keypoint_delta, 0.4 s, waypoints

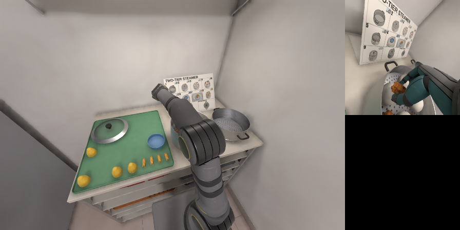R 22 442 528, 0 100 0, 79 0 62, 15, tips 13 19 105, 13 57 106, 6 37 56. Base. Camera 618, 0 65 76, 100 0 0

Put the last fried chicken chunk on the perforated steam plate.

R553513543508500516491501486t501507498i501493498m500500500 B500500500
